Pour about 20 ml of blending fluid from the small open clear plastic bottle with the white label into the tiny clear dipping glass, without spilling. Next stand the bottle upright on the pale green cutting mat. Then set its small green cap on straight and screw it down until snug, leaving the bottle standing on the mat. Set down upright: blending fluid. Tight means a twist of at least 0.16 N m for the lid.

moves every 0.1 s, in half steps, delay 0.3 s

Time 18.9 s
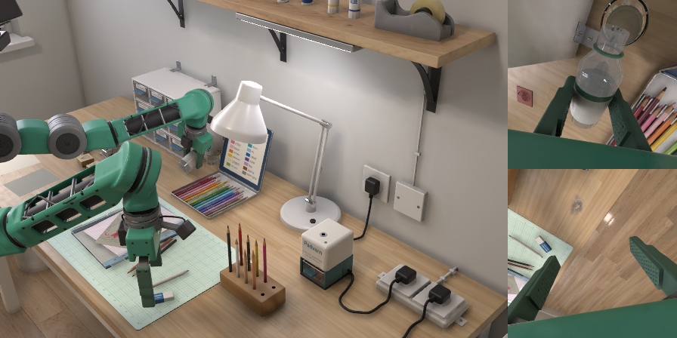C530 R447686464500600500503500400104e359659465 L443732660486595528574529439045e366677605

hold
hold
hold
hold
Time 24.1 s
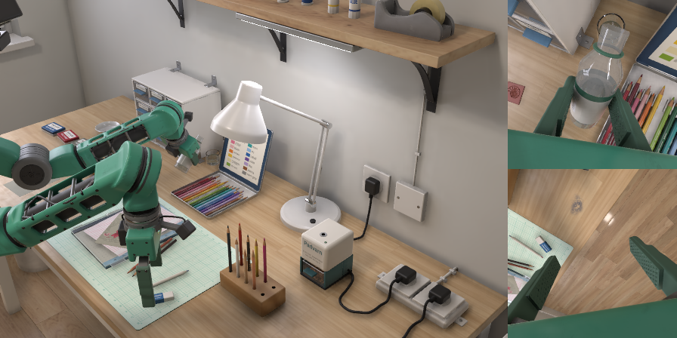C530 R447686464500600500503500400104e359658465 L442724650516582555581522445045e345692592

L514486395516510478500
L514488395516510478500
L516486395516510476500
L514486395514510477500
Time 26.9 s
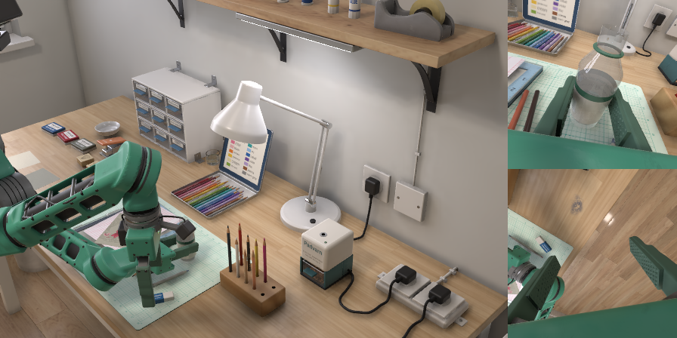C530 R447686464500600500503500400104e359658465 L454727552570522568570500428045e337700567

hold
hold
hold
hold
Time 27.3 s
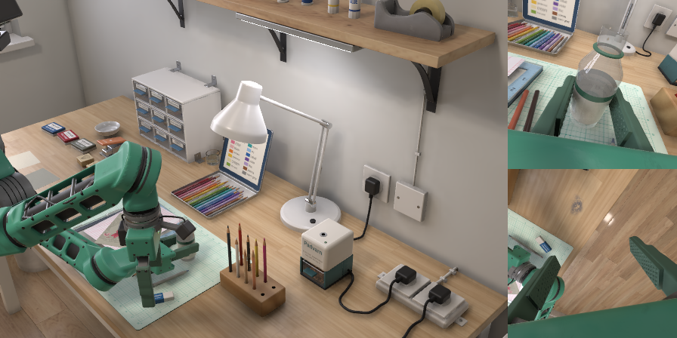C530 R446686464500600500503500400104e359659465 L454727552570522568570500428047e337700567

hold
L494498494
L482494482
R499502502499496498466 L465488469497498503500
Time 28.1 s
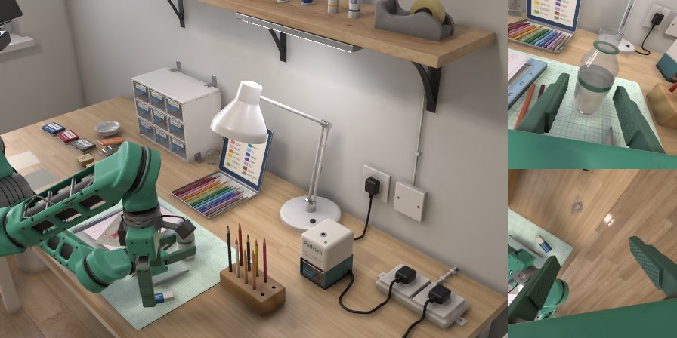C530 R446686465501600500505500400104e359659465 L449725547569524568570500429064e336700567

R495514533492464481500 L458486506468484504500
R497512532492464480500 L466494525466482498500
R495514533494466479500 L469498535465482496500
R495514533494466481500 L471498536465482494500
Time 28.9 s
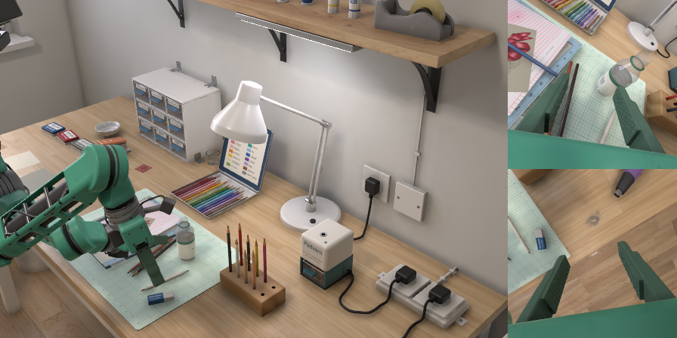C530 R445691476527596496546483413070e346675468 L432720547555552565583477449064e330699570

R494512535492466481500 L473498533465482494500
R494512535490466482500 L472496532465482494500
R494512535487466483500 L474496531465484494500
R491514538483466484500 L472496532465484494500
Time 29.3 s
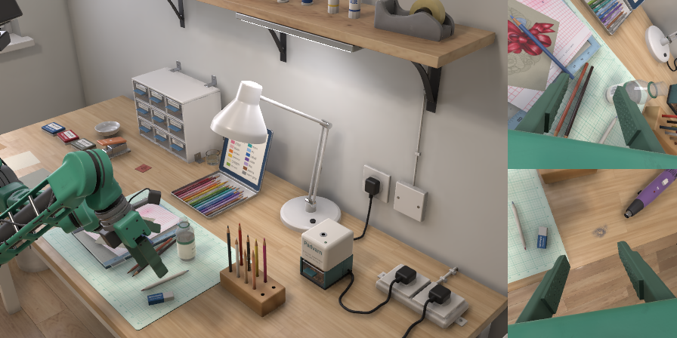C530 R444694483541591499563471428070e338682468 L426719554550566556586462466064e324700577

R489514539481468485500 L472498532465482494500
R487516540479470486500 L474496531463482495500
R485516540475472487500 L474494531463484495500
R486516542474472489500 L472494532465484494500
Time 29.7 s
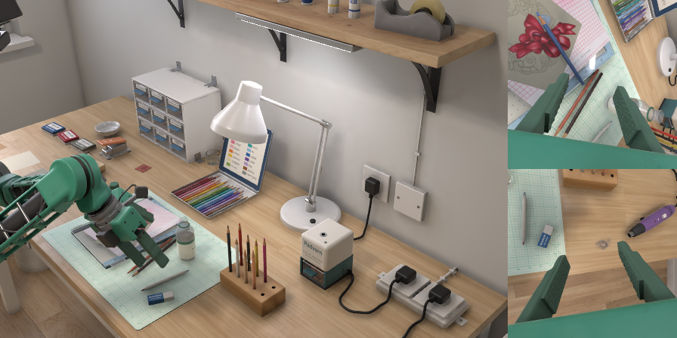C530 R442696491551586501574457448070e331686468 L420719560548576544587453487064e317699583

R486516544474470489500 L472494532465484494500
R486516542475472487500 L474494531465484494500
R484518543475472487500 L476494530465482494500
R484514543473472487500 L474494531465482496500
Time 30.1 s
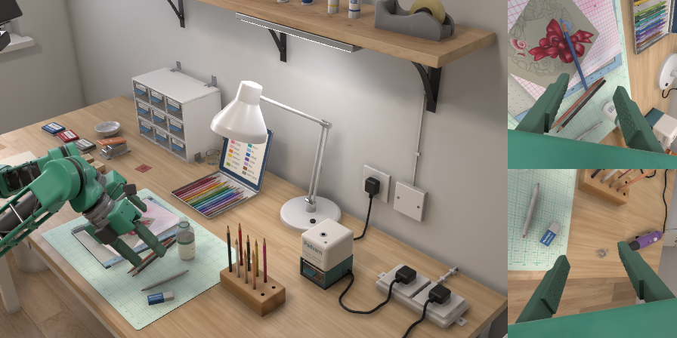C530 R440699499559581498577443472070e325689467 L415717566547584529585449510064e308698588

R486516542474470489500 L474494533465482496500
R486514542474470489500 L476494537470480497486
R486516542473470487500 L476498539472476498500
R486516544473472487500 L476500545477474501500
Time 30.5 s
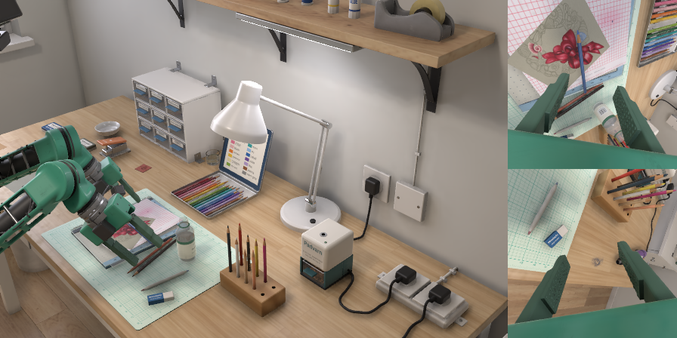C530 R436703508566575496575434500070e320690465 L410716573547587513581451533064e297696590

R487516546475472487500 L478504551480470504500
R486516544473472487500 L477504555486468508500
R487514541473472487500 L478508559487466512500
R491514540472474490500 L479508561489464512500
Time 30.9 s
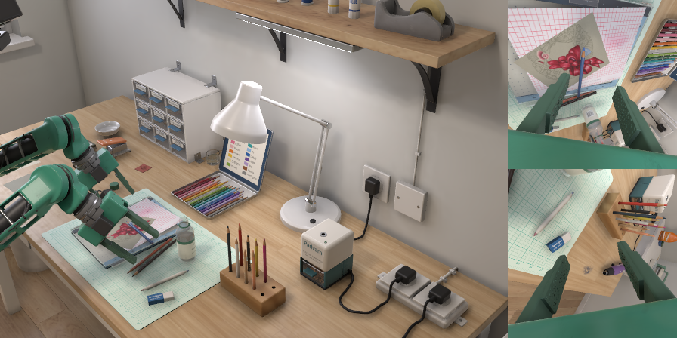C530 R434706517573568497566430527070e317691462 L405716581547588504573459555059e287693586

R496514537470476490500 L479510561491462513500
R500512535467478489500 L477510561491462513500
R504510532467480487500 L479510561491464513500
R505510532465482488500 L477510561491464513500
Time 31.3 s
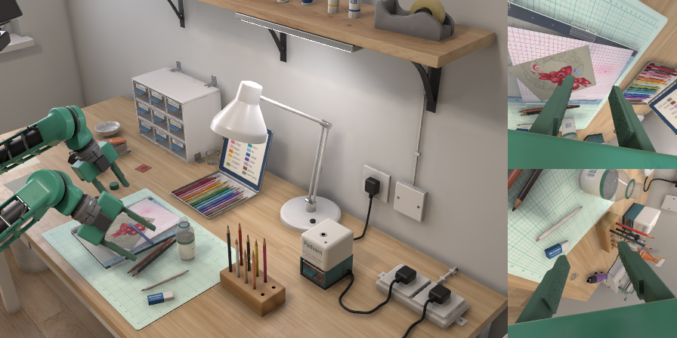C530 R431709525579562499553433552070e316692461 L400717593539592506559470575050e287692581

R509510529465484488500 L477508561491464513500
R509510531465484488500 L476508559490462514500
R509510531465482490500 L478508559490462514500
R507510531465482490500 L478508559491462513500
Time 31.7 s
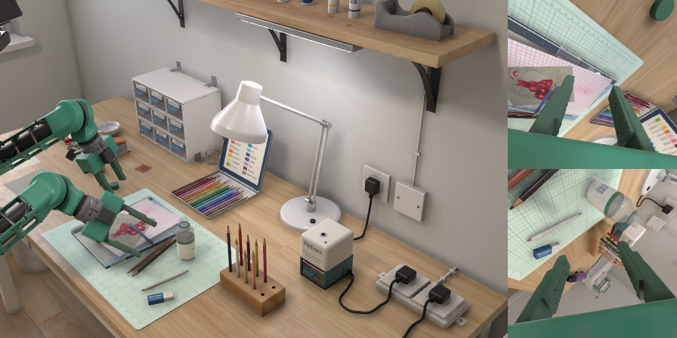C530 R432711532584554496540445573070e319693462 L396719605528595509540480589050e291691577

R509508531465482488500 L478508559491464513500
R507510531465484488500 L476508559491464513500
R507510531465484488500 L476508559490464514500
R508508533465482488500 L478508557490462514500
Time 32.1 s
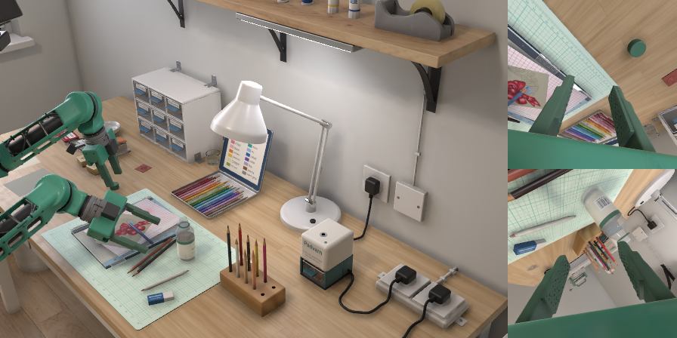C530 R434713538589546494526462589070e321694466 L391721617517598508517489598050e298689575

R509510531465482490500 L478508557491462513500
R507508529468484491500 L480508550493468511500
R505508524474488491500 L484506543494474508500
R503504516483492493500 L490502528495482506500
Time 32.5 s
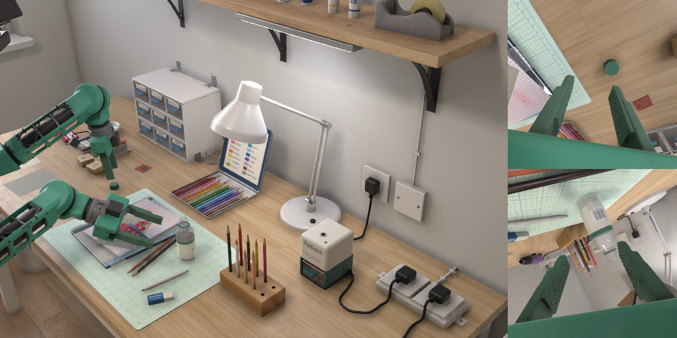C530 R436715544593537494512484598070e324695469 L386723629506600503492497600050e306687576

hold
hold
hold
R514510498501500502494 L500516500501500502495
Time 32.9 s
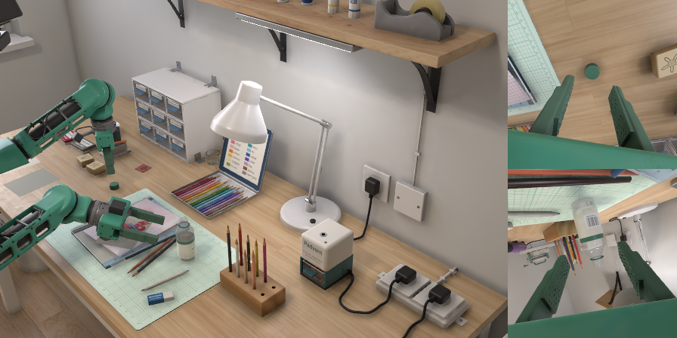C530 R437716548595531496505500600070e325695471 L384724636501600500475501597050e312685579

R533522498 L502532499
R551534497 L504550499
R561540496 L504558499
R563540495 L502558499
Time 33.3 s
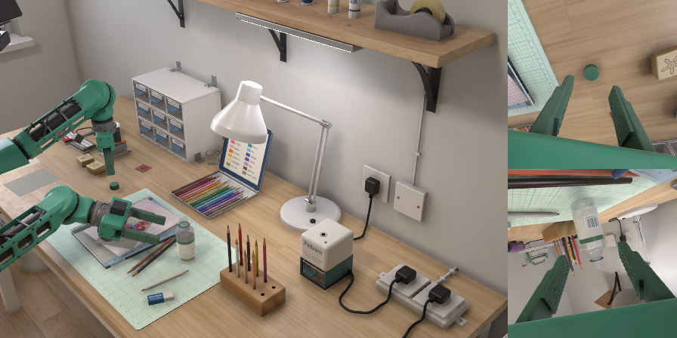C530 R438717548595531496504500600070e325695472 L383726636500600500475500597050e312685579

R557534495 L502548499
R541522498 L500534500
R525512499500500500478 L500522500502500499477
R513504500 L500512500
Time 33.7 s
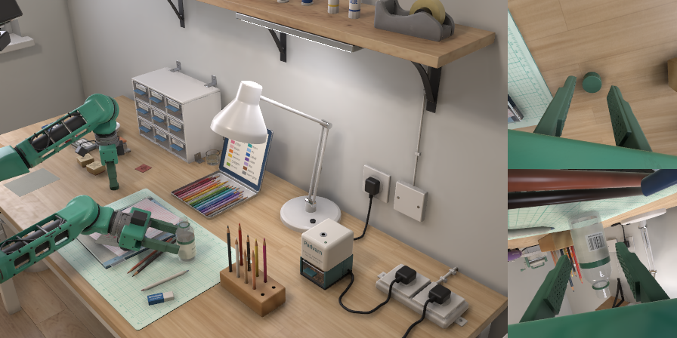C530 R450725547595531496505500600064e330696476 L384736636500600500475500597045e311689579

R508504500 L499508498
L500502500
hold
hold
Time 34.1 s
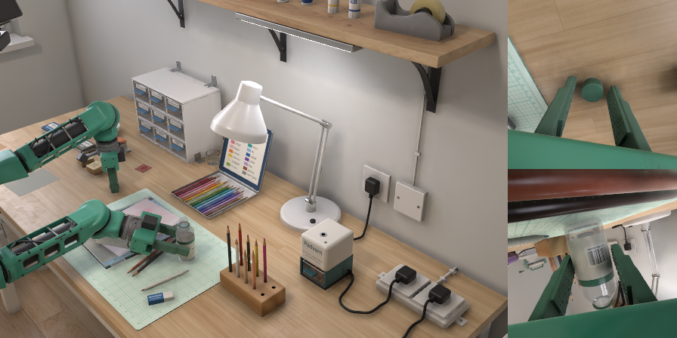C530 R455727547595531496505500600047e333696479 L384741636500600501475499597041e311690578

R500502500500500500496
hold
L500500500500500500494
hold
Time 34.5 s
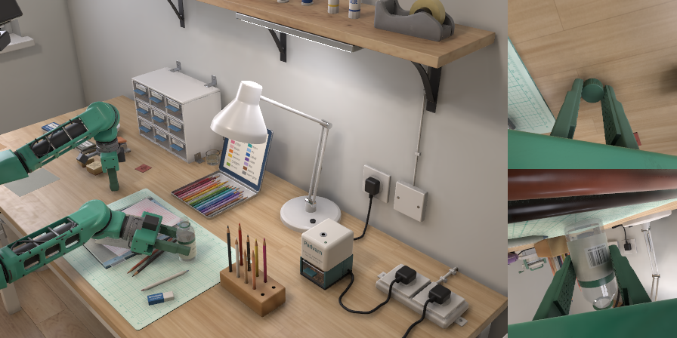C530 R456727547595531496505500600045e333696479 L384741636500600501475499597027e310690578

hold
hold
hold
hold
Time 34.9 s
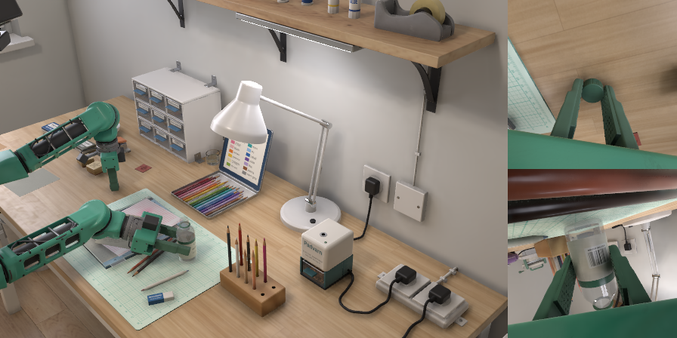C530 R456727547595531496505500600045e333696479 L384741636500600501475499597027e310690578

L500482500
L500460500
L505438494499498498500
L514430483499494496500
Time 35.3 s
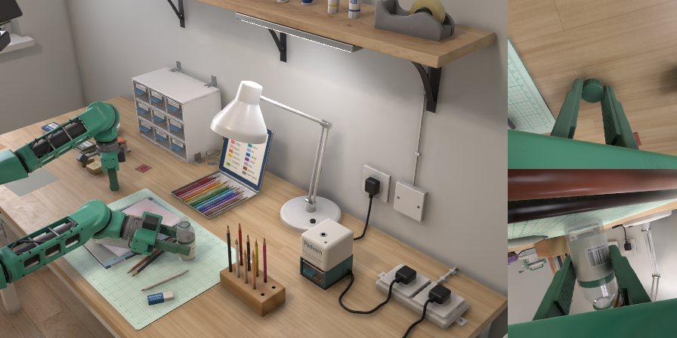C530 R456727547595531496505500600045e333696479 L384741636500600501475499597027e310690578

L532432461497486489500
L551440441494478481500e489490499
Re500502500 L561446425492474475500e487506498
L564448422492472473500
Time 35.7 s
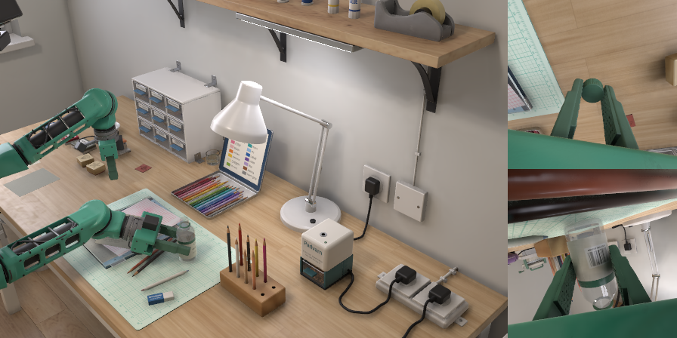C530 R456727547595531496505500600045e333696479 L386728634502600501472500596027e311687578

L566448421494470473500
L569446423494470473500
L569446423494472473500
L567446423492472475500
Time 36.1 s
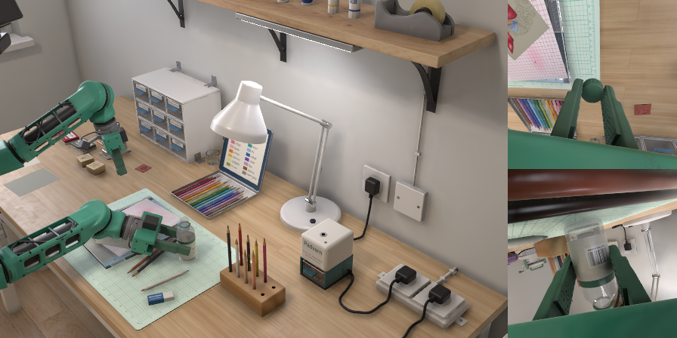C530 R456727547595531496505500600045e333696479 L398717619519598498456510589027e308687578

L564450422493470477500
L563454425494470481500
L561464425493472490500
L559472426493472496500
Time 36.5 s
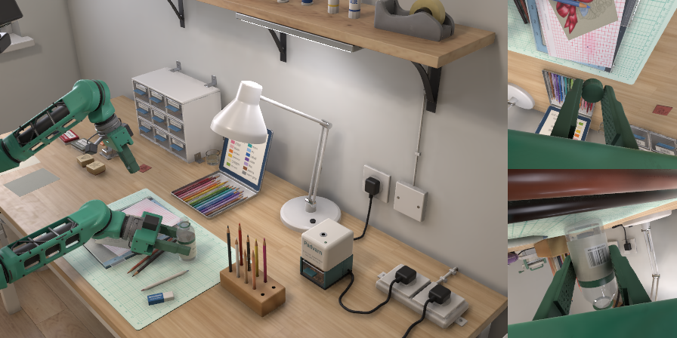C530 R456727547595531496505500600045e334696479 L412706604536593500441522578027e306686579

L556480424493470504500
L552488424493470511500
L551494422491470517500
L549500420490472522500
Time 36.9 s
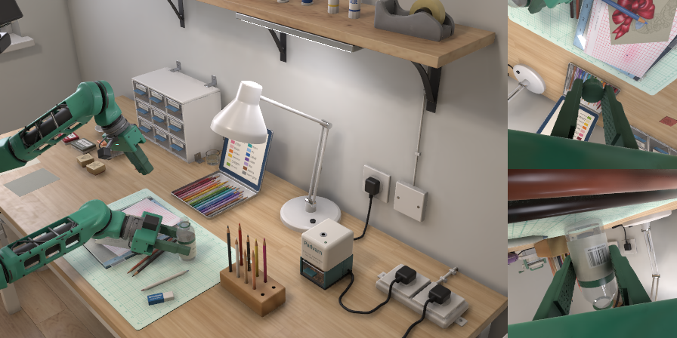C530 R456727547595531496505500600045e333696479 L424700589541591505428529563027e312684583

L548502423489472524500
L548504423489470524500
L549502420489470524500
L548502418490470524500
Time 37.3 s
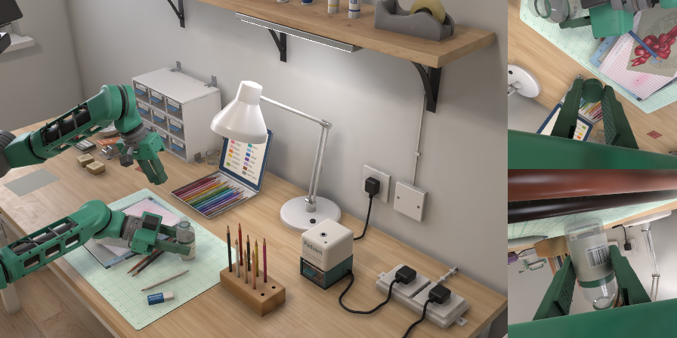C530 R456727547595531496505500600045e333696479 L434699573528596507414522545027e329677581

L549504420490472524500
L545508428490474522500
L532520448492482515500
L516534470494488508500
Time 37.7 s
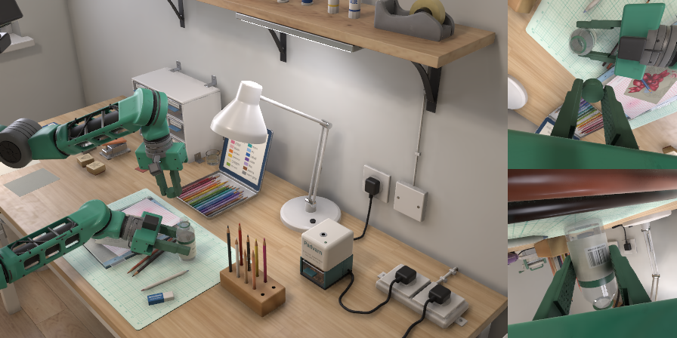C530 R456727547595531496505500600045e333696479 L444699557510599504403508525027e348667576

L503542491
L499536498
L501520502
hold
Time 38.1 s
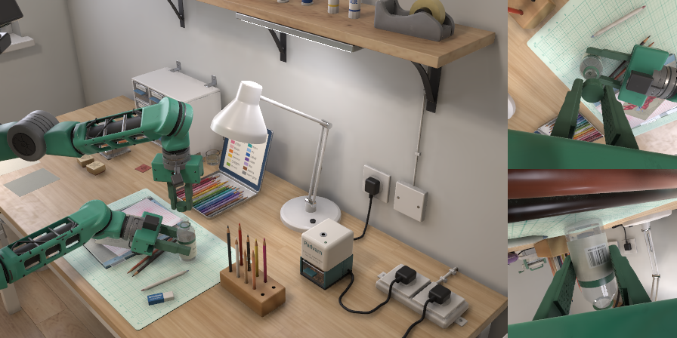C530 R456727547595531496505500600045e333696479 L450703547499600500401499513027e361659571

hold
hold
L502506501
L504510501502500499500
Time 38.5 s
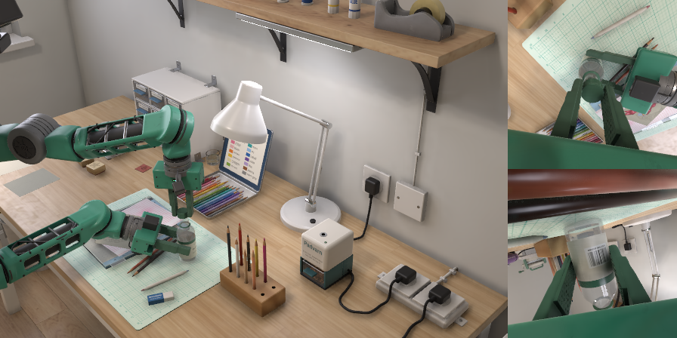C530 R456727547595531496505500600045e333696479 L450707547500600500401500513027e360661572

L502512501
L500510500
L498514501
L500512500
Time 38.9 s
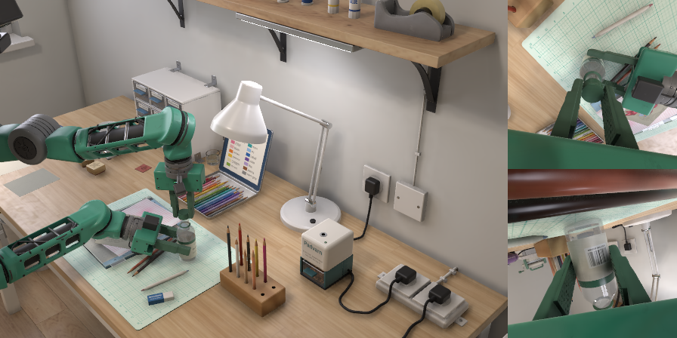C530 R456727547595531496505500600045e333696479 L451708548500600500401500513027e361662571

hold
hold
hold
L500502500500502500500
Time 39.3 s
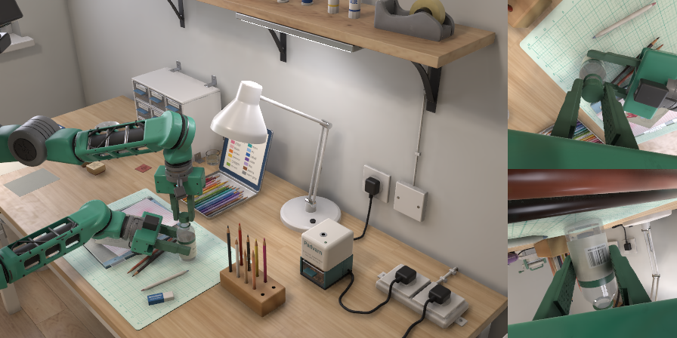C530 R456727547595531496505500600045e333696479 L451711548500600500401500513027e360663571

L500506500500504500500
L498508501500516500500
L498508501500536500500
L500506500500562500500
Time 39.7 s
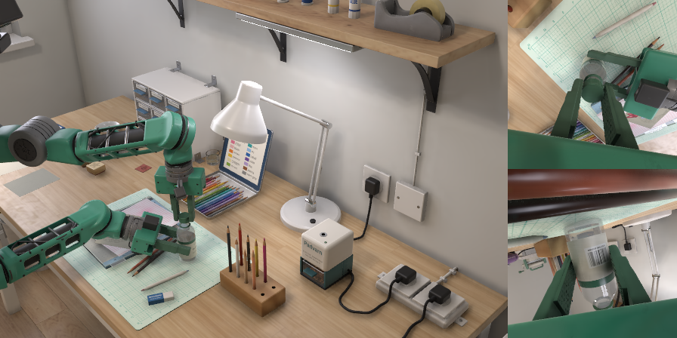C530 R456727547595531496505500600045e333696479 L451711548500600500401500513027e360663571

L500504500500582500500
L500502500500594500500
L500502500500598500500
L500502500500598500500
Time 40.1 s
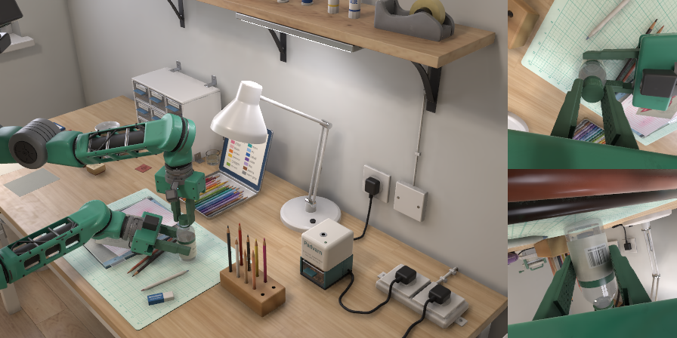C530 R456727547595531496505500600045e333696479 L450712548500600500410500543027e360665571

L500502500500600500500
L500502500500600500500
L500502500500600500500
L498502501500598500500
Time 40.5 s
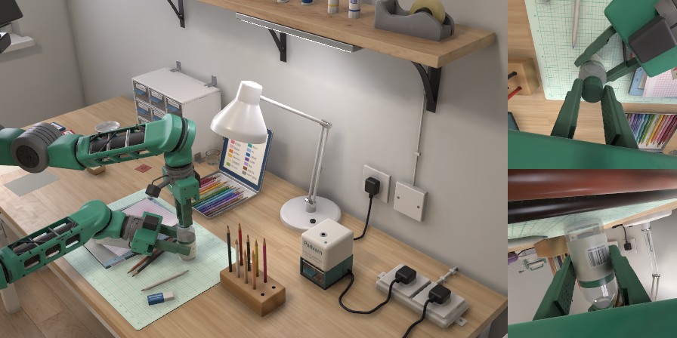C530 R456727547595531496505500600045e333696479 L451712548500600500457500590027e361668571

L499502502500598500500
L499502502500600500500
L501502502500600500500
R499502498501500502500 L499502502502598499500
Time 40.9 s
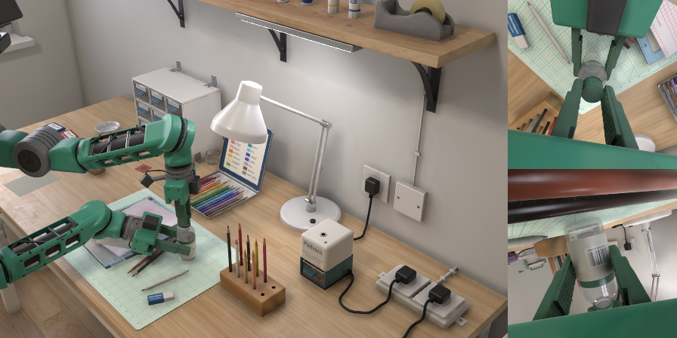C530 R456727547595531496505500600045e333696479 L451712548500600500524500597027e361671571

L499504502502598499500
L499502502502598499500
L501502502502598501500
L501504502502600501500
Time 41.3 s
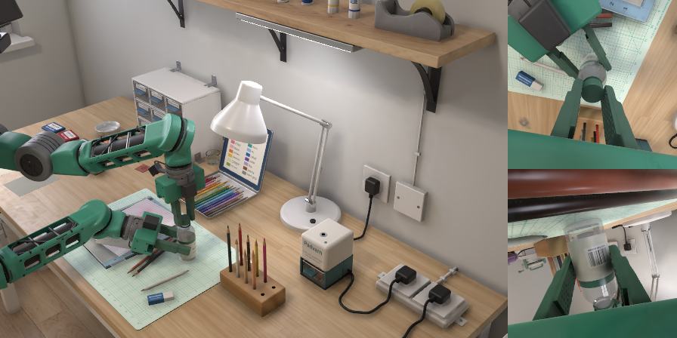C530 R456727547595531496505500600045e334696479 L451712548500600499581500559027e362674571

L501502502502600499500
L499502502502600499500
L499502502502598499500
L501502502502598499500
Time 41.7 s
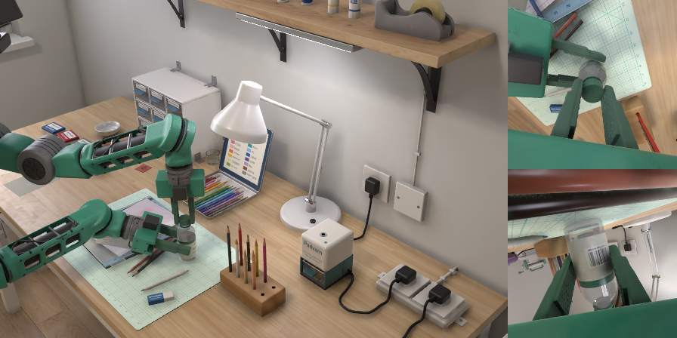C530 R456727547595532496505500600045e334696479 L451712547500600500600500494027e363676571

L501502502502600499500
L501502502502600499500
L501504502502600499500
L501502502502586499500
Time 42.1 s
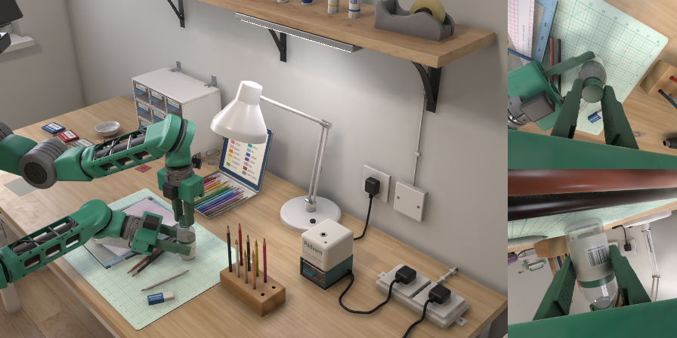C530 R456727547595532496505500600045e334696479 L450713547500600500573500432027e364679571

L501502502502560499500
L501502502501542498500
L501502502501536498500
L501504502502536499500
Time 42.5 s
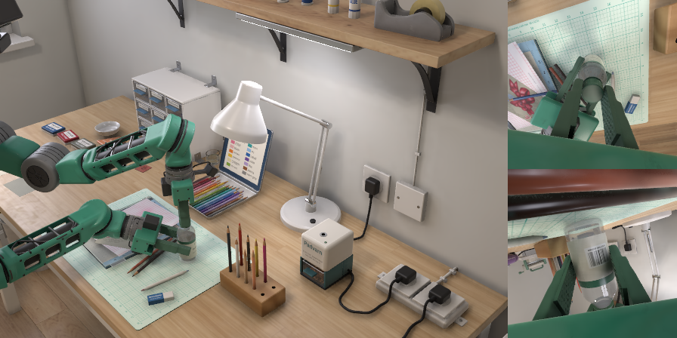C530 R456727547595532496505500600045e334696479 L450713547500600500523500403027e365681570

L501502502502534499500
L501502502502530499500
L501502502502522499500
L501504502502516499500
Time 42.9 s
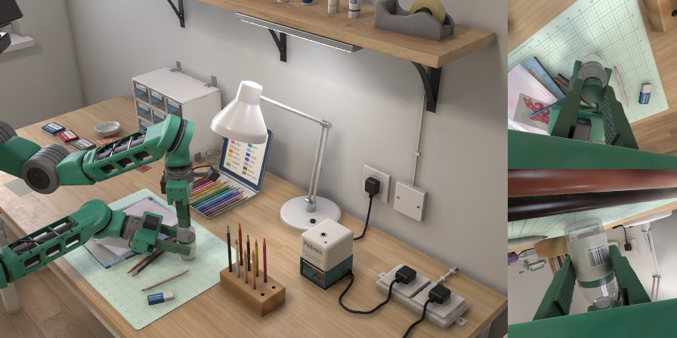C530 R456727547595532495505500600045e334696480 L450713548500600500492500400027e365682570

R500500500500500500500 L500500500500496500500
L500500500500492500500
hold
hold
